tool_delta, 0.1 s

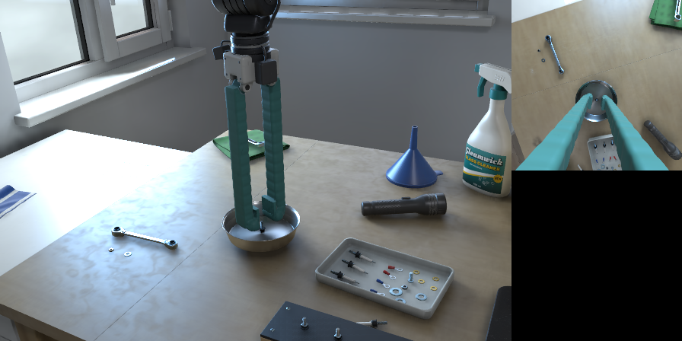R -20 511 890, 0 100 0, 80 0 60, 30. Camera 569, -2 43 90, 100 6 0

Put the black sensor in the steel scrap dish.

R500500463
